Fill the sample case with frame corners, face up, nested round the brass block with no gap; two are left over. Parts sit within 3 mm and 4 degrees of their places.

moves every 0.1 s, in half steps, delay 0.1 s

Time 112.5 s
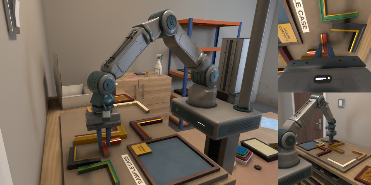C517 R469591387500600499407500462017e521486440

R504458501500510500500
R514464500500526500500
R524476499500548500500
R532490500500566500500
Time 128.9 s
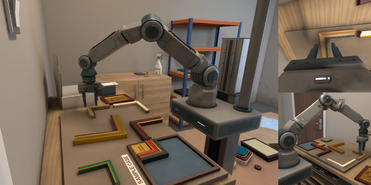C517 R435588474500600500592500540046e511488457

R496526499
R498516498
R500506500
hold
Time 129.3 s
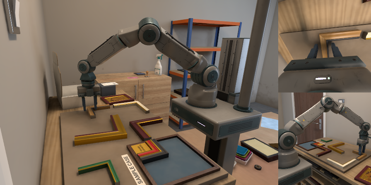C517 R434592474501600499592500539046e509491457

hold
hold
R500500500500500500460
R500500500500500500460
R500500500500500500474
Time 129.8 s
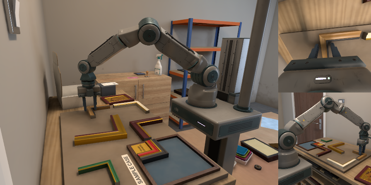C517 R434593474501600499592500539026e509491457

hold
R500498500
R500490500
R500478500
R500464500
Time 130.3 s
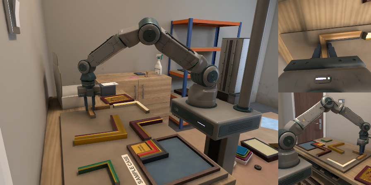C517 R434592474501600499592500539025e509491457

R503456496500496500500
R519460482500482500500
R537470465500466500500
R556484445500448500500
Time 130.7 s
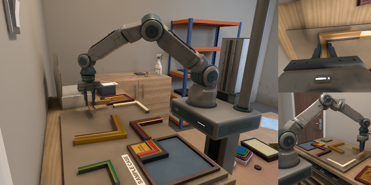C517 R435584473500600499590500544025e512486457

R570494431500434498500e552454477
R577500424500426498500e554454477
R577500424500424500500
R577500426500426500500
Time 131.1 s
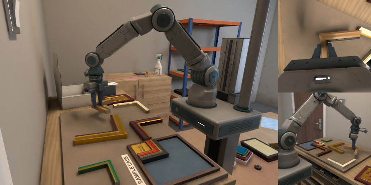C517 R449582459500600500562500578025e523476453

R577500426498426498500
R577498424498426498500
R575498423500426500500
R575500423500426500500
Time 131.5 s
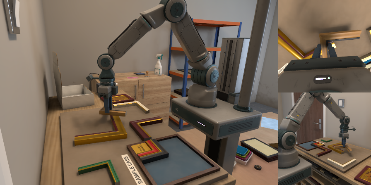C517 R465582443500600500512500599025e533468452

R577500424500426498500
R577500426500426498500
R577498424498426500500
R575500423498426500500
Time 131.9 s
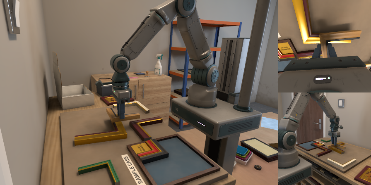C517 R482582427500600500459500591025e542464451

R575500423500426500500
R577500424500426498500
R577498424500426498500
R577500426500426500500
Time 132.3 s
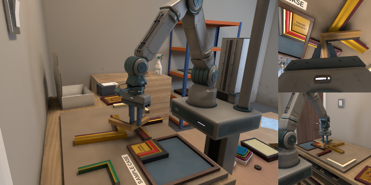C517 R498582411500600500417500556025e548461449

R575500425500426500500
R575500423500426500500
R573502425498428498500
R568510432498436498500
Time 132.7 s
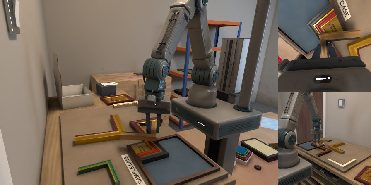C517 R514582395500600500400500505025e551461445

R558516443500446500500
R540516461500462500500
R523512477500478500500
R509506491498490500500
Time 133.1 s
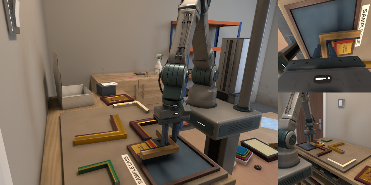C517 R527585383500600501406500465025e552464440

R504502497498494500500
R500500500500498500500
R498500500
hold
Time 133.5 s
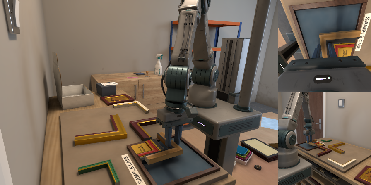C517 R528586382500600500408500460025e552464439

hold
hold
R498512502
R496524503
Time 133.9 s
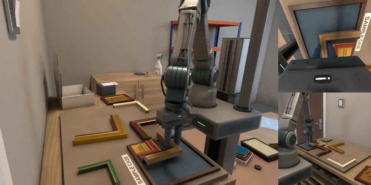C517 R528586382500600500408500460025e552464439

R496526501500502502500
R498518502
R498508502
R496504503e503502496
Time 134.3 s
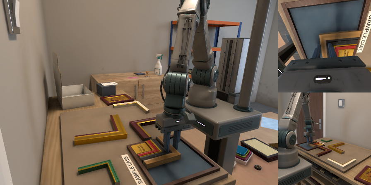C517 R527591382499600500408499461025e550466436

R494502501e502502498
R494502501e500502500
Re498500500
R494502501500500500500
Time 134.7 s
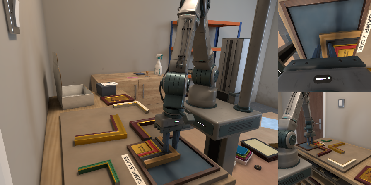C517 R527591383499600500408499461025e551466436

hold
hold
R496502501500500500527
hold
hold
